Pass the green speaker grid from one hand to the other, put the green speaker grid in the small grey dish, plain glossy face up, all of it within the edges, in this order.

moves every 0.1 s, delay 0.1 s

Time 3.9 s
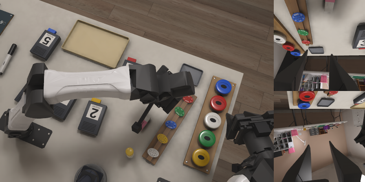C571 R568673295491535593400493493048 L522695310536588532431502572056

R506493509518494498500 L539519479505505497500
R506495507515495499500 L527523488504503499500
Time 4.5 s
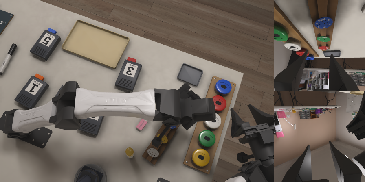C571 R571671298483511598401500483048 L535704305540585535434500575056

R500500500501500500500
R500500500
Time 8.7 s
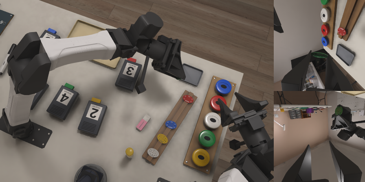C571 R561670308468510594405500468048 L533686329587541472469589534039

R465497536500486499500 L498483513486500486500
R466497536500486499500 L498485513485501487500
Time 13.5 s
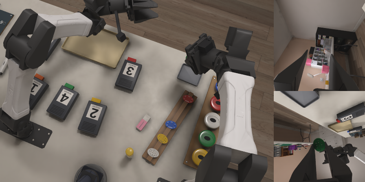C571 R541687342454567558420496440027 L515672383599490506509599506056

R510518504483499486500 L499498504
R509518503483499486500 L499497502
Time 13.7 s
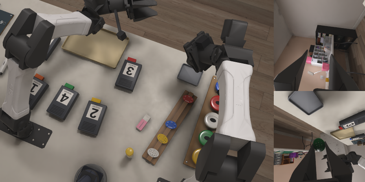C571 R544691343462579548419497441027 L515672384599491508508599506056

R508518502483499486500
R508519502484499486500
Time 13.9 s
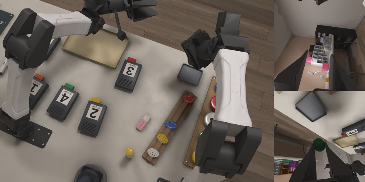C571 R546694344470587538420498441027 L515672384599491508508599506056

R508521503484499486500
R507524502483500487500
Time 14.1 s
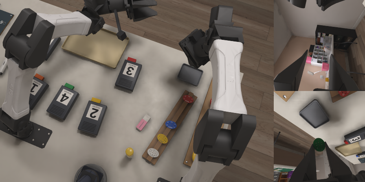C571 R547697344476592531420499441027 L515672384599491508508599506056

R505524500485500488500
R504524498487500490500
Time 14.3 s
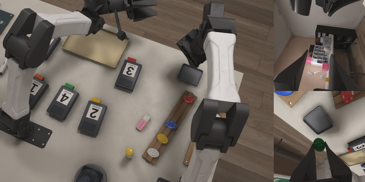C571 R549702345486597518419499441027 L515672384599491508508599506056

R503519498491499493500
R501515500494500495500
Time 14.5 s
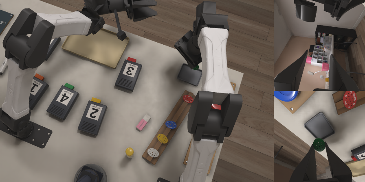C571 R550705344491599511420500441027 L515672384599491508508599506056

R500509500
R499505500498500499500
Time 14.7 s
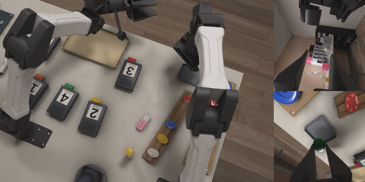C571 R550708344495600507420500440027 L515672384599491508508599506056

hold
hold
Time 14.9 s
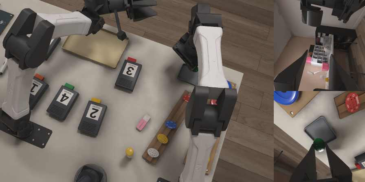C571 R550709344495600506420500441027 L515672384599491508508599506056

hold
R499508498498500499500
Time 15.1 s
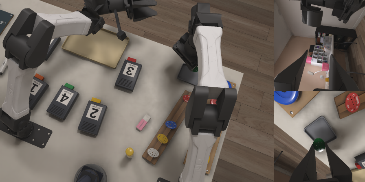C571 R550709345495600506420500441027 L515672384599491508508599506056

R499514497497499499500
R499521496495499500500
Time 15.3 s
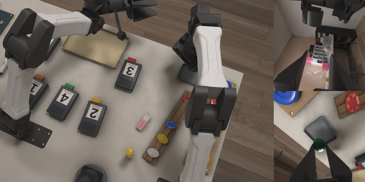C571 R550710344496600506420500440027 L515672384599491508508599506056

R499524496495500500500
R499524497
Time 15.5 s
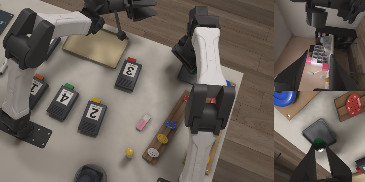C571 R550715343496600502420497440027 L515672384599491508508599506056

R500520497
R499515499
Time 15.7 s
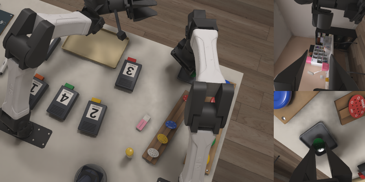C571 R550718343496600501420497440027 L515672384599491508508599506056

R499510500499499500510
R500505500500500499509
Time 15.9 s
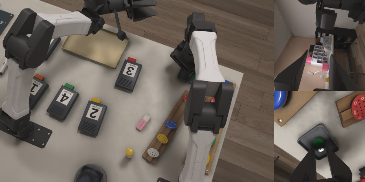C571 R550721343495600500420496440027 L515672384599491508508599506056

R499503501500500499500
hold
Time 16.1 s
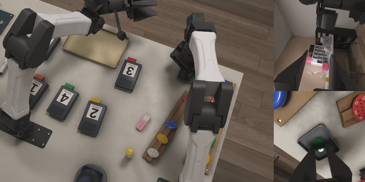C571 R550721343496600501420497440027 L515672384599491508508599506056

hold
hold
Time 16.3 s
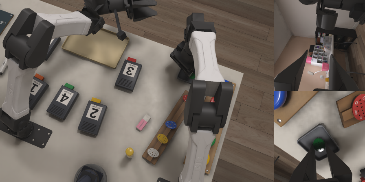C571 R550721343496600500420497440035 L515672384599491508508599506056

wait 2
R500494502
R499484502501500500524
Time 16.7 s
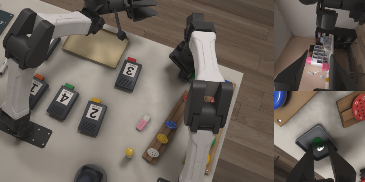C571 R550721343496600501420497440036 L515672384599491508508599506056

R497471498503500500500
R497463490504500499500
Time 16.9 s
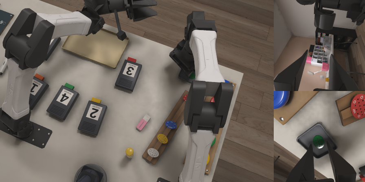C571 R550718343496600501420497440044 L515672384599491508508599506056

R496456483505500499500
R496455478506500499500
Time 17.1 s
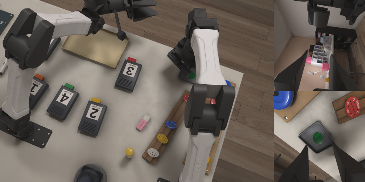C571 R549712342496600503420499440060 L515672384599491508508599506056

R497463479505500500500
R498474482502500500500
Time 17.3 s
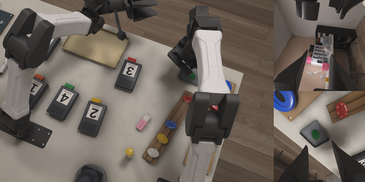C571 R549703338497600508420502440060 L515672384599491508508599506056

R498487489
R498495494500500500500
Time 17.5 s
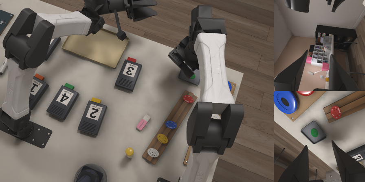C571 R549697335497599510420504440060 L515672384599491508508599506056

hold
hold
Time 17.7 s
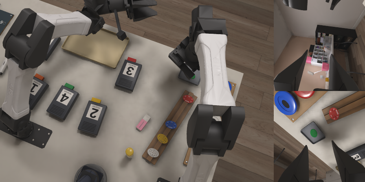C571 R548697334497599510420504440060 L515672384599491508508599506056

hold
hold
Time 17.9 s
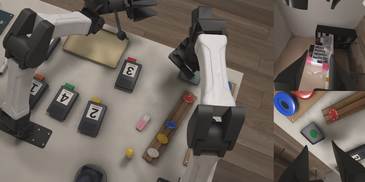C571 R548697334497599510420503440060 L515672384599491508508599506056

hold
hold
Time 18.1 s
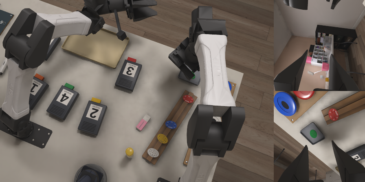C571 R548697334497599510420503440060 L515672384599491508508599506056

hold
hold
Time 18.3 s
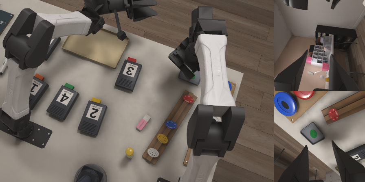C571 R548697334497599510420503440060 L515672384599491508508599506056

hold
hold
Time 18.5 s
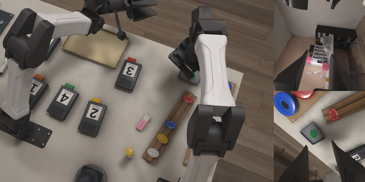C571 R548697334497599510420503440060 L515672384599491508508599506056

done
